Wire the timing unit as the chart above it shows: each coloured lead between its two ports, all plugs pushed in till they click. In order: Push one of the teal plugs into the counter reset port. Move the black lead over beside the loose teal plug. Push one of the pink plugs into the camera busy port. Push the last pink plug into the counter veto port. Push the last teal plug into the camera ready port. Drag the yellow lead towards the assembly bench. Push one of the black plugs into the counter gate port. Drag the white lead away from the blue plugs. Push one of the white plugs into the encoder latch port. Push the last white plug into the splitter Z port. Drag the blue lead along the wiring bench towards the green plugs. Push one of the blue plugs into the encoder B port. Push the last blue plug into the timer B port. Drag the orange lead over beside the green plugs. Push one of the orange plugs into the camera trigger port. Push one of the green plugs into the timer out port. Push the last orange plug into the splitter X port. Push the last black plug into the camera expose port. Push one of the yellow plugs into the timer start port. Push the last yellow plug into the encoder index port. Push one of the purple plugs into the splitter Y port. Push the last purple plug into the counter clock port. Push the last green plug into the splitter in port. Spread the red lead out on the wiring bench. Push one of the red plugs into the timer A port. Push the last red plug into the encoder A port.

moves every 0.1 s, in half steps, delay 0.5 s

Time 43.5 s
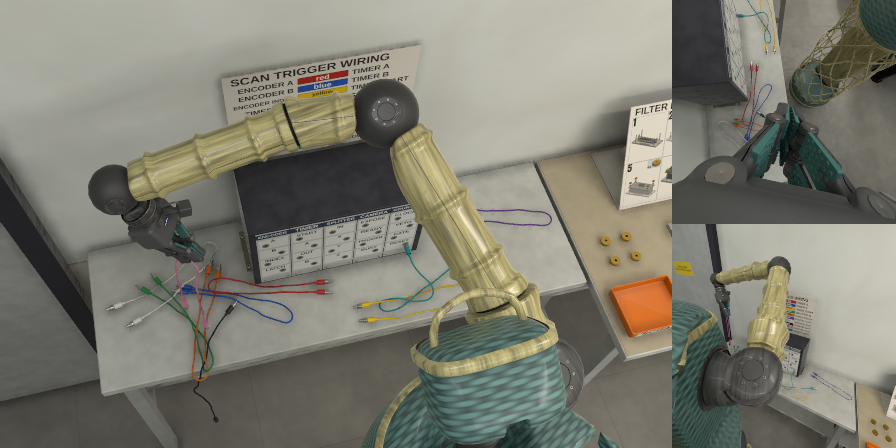C560 R438824418543590492483500401002e529749446

hold
hold
hold
hold
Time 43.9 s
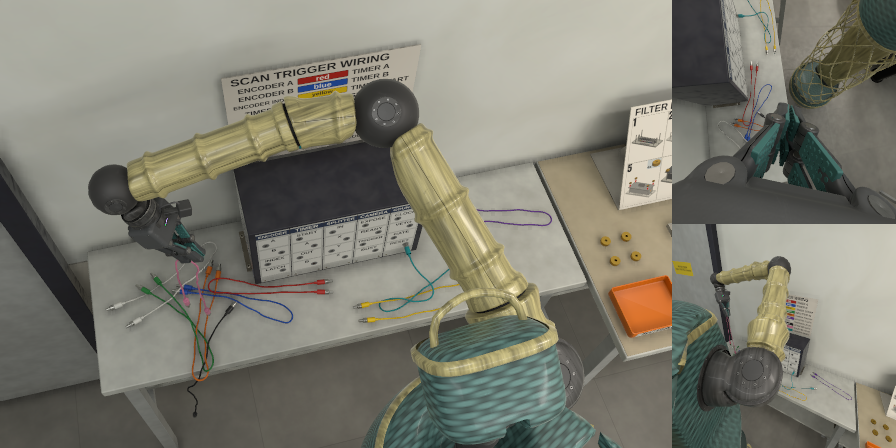C560 R438824418543590492483500401002e529749446

hold
hold
hold
hold
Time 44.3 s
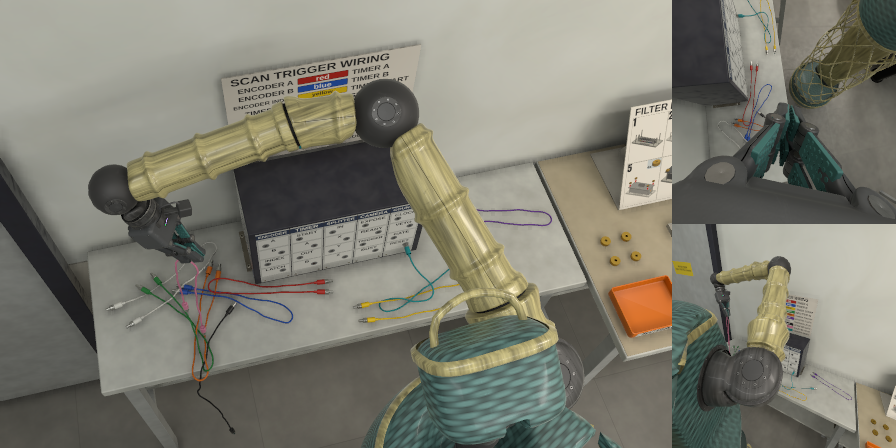C560 R438824418543590492483500401002e529749446

hold
hold
hold
hold
